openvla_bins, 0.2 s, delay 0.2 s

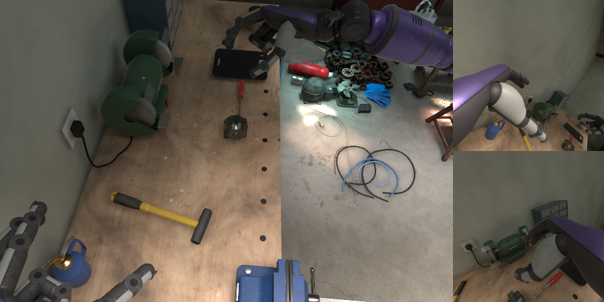R 52 -298 1102, -73 64 24, -57 -76 29, 108, tips 26 15 218, 41 149 220, 11 149 219, -17 70 115, -37 68 104. L -223 157 573, 25 -53 81, 88 47 3, 168, tips 26 19 216, 41 -182 218, 11 -183 219, -17 -70 116, -37 -69 104. Camera 981, 3 -58 -81

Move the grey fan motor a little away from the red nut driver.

125 134 136 131 118 102 164 128 128 128 128 128 128 128 128 128 128 128 128 128 128 128 128 128 128 128 128 128 255 128 128 128 128 128 128 128 128 128 128 128 128 128 128 128
